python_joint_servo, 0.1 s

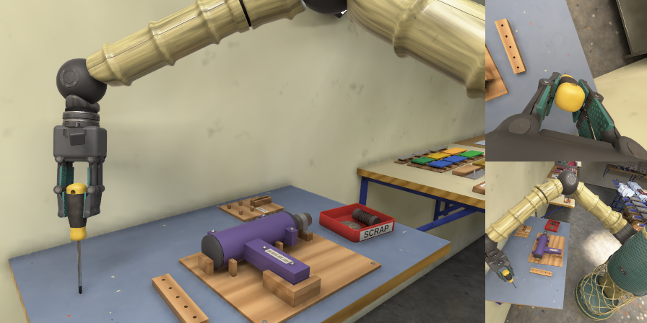R joints 125 27 32 76 -29 -66 -98, 872 -236 154, -10 25 -96, 91 40 1, 32. Torso joints 591. Base. Camera 344 240 411, 38 -89 -25, -92 -39 1
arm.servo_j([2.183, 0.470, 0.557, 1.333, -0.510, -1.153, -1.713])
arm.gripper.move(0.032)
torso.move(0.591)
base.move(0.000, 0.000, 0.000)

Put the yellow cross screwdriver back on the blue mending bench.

arm.servo_j([2.170, 0.476, 0.549, 1.310, -0.516, -1.161, -1.732])
arm.gripper.move(0.028)
